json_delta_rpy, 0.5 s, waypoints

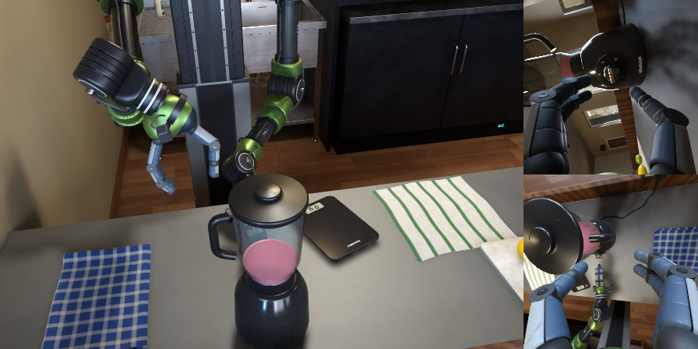R 702 -86 404, 21 19 -96, 4 -98 -19, 65, tips 0 -42 145, 12 40 146, -12 40 146. L 575 52 92, 100 0 -6, -6 31 -95, 53, tips 0 36 146, 12 -34 146, -12 -34 146. Camera 1385 -51 892, -80 11 -59, 16 99 -3

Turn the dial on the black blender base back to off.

{"right": {"position": {"x": 36.7, "y": 140.3, "z": 43.2}, "rotation": {"roll": -12.1, "pitch": 11.8, "yaw": -12.5}, "thumb": {"thumb_x": 0.0, "thumb_y": -0.3, "thumb_z": 0.0}, "index": {"index_x": 0.0, "index_y": 0.9, "index_z": 0.0}, "middle": {"middle_x": 0.0, "middle_y": 0.9, "middle_z": 0.0}}, "left": {"position": {"x": -0.3, "y": 0.9, "z": -0.4}, "rotation": {"roll": -0.2, "pitch": -0.2, "yaw": -0.2}, "thumb": {"thumb_x": 0.0, "thumb_y": 0.1, "thumb_z": -0.8}, "index": {"index_x": 0.0, "index_y": -0.3, "index_z": 0.0}, "middle": {"middle_x": 0.0, "middle_y": -0.3, "middle_z": 0.0}}}
